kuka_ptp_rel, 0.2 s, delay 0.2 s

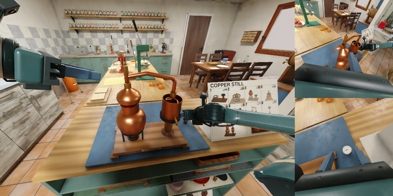R joints 73 84 -83 133 -144 67 78, 457 -360 92, 71 -19 -68, -27 -96 -2, 62. L joints 75 35 -30 126 -99 79 24, 404 41 377, 47 -78 -40, -86 -52 0, 33. Torso joints 406. Base. Head -17 31. Camera 116 -26 457, 82 -24 -51, -28 -96 0

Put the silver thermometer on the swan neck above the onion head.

R: PTP_REL {A1 -0.30, A2 -0.08, A3 -0.17, A4 -0.52, A5 -0.35, A6 -0.55, A7 0.00}
